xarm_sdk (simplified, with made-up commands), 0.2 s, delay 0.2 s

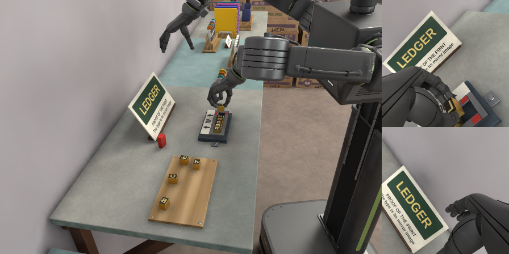R 554 -211 245, 0 0 -100, 100 0 0, 81, tips 13 -10 103, 18 89 104, 3 90 105, -11 90 102, -24 88 86. L 423 -96 75, 0 0 -100, -95 31 0, 19, tips 13 -23 104, 20 -55 105, 6 -55 105, -9 -35 47, -18 -35 43. Base. Camera 572 843 639, -4 -82 -57, -100 8 -5
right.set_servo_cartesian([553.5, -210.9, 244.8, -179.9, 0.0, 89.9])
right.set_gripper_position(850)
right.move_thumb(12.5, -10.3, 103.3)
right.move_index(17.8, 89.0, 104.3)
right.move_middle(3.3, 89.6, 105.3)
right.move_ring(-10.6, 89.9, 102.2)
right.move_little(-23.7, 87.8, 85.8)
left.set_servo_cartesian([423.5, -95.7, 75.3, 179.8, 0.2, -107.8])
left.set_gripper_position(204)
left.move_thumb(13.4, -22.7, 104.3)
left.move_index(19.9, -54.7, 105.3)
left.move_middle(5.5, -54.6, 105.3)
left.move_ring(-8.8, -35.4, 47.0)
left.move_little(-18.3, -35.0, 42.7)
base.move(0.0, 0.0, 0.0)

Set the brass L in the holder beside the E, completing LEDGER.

right.set_servo_cartesian([553.8, -209.9, 244.9, -179.9, 0.0, 89.9])
left.set_servo_cartesian([422.3, -98.0, 56.8, 180.0, 0.1, -107.1])
left.set_gripper_position(52)
left.move_thumb(14.6, -36.6, 100.3)
left.move_index(18.9, -47.7, 103.4)
left.move_middle(5.1, -48.6, 102.7)
left.move_ring(-8.5, -35.2, 47.2)
left.move_little(-18.0, -35.0, 42.6)
base.move(0.0, 0.1, 0.0)
